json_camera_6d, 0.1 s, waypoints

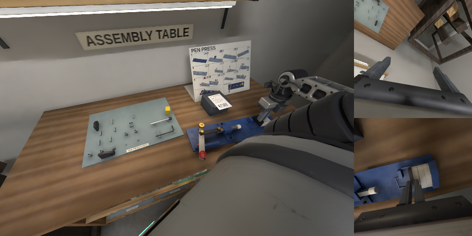R 412 1 575, 1 67 74, 97 -18 15, 8. L -480 -50 -96, -40 41 82, -65 51 -57, 110. Base. Head -39 48. Camera 1335, 0 -67 -74
{"right": {"position": [0.412, 0.001, 0.575], "rotation": [-0.228, -0.718, 0.658, 0.974, -0.175, 0.147], "gripper": 0.008}, "left": {"position": [-0.480, -0.050, -0.096], "rotation": [0.650, 0.757, -0.058, -0.646, 0.511, -0.568], "gripper": 0.110}, "base": [0.000, 0.000, 0.000], "head": [-0.674, 0.836]}

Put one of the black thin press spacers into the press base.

{"right": {"position": [0.412, -0.001, 0.576], "rotation": [-0.237, -0.723, 0.649, 0.972, -0.184, 0.150], "gripper": 0.018}, "left": {"position": [-0.479, -0.050, -0.095], "rotation": [0.652, 0.756, -0.064, -0.647, 0.510, -0.567], "gripper": 0.110}, "base": [0.000, 0.000, 0.000], "head": [-0.658, 0.843]}
